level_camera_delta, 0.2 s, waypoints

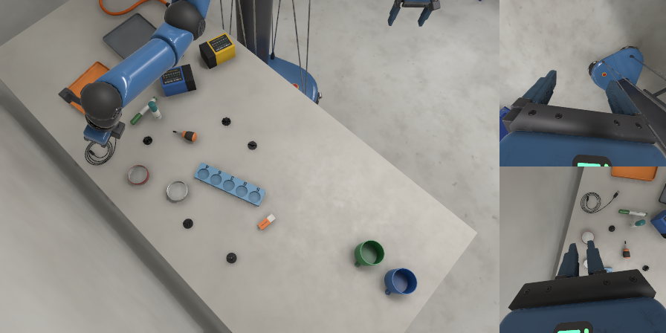R -374 797 372, -36 93 9, 29 2 96, 20. L 542 930 876, 0 100 -9, -100 0 2, 94. Base. Camera 1934, 0 94 34, 100 0 0

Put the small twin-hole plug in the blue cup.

R445482525499515503500 L500500500 B500500500
